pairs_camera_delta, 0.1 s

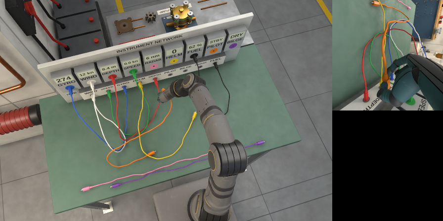R -8 -76 1132, -14 -31 94, -80 59 8, 4, tips 15 26 90, 18 47 92, 6 38 52. Base. Camera 1181, -1 -37 -93

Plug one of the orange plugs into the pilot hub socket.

position x=+23 y=-20 z=+64 rotation rx=+4.1 ry=+4.0 rz=+7.5 grip=-4 thumb thumb_x=+2 thumb_y=+14 thumb_z=-7 index index_x=+1 index_y=-13 index_z=-9 middle middle_x=+0 middle_y=+0 middle_z=+0 | base forward=+0 left=+0 turn_left=+0.0
